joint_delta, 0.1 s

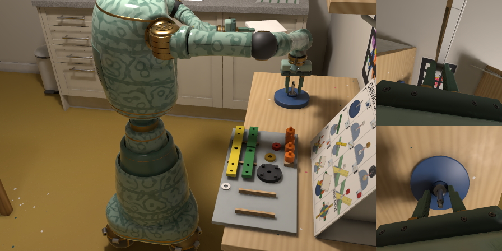R joints 101 36 -110 76 -108 86 -51, 572 -249 50, -1 0 -100, -91 42 1, 38. L joints 68 42 -90 125 -9 -75 -155, 540 73 175, 94 -35 -3, 3 0 100, 15. Torso joints 311. Base. Camera -225 -1453 870, 23 79 -57, 95 -31 -5

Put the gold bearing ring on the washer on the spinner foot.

R555532497545505546482510 L500499500500499499500492 B500500500
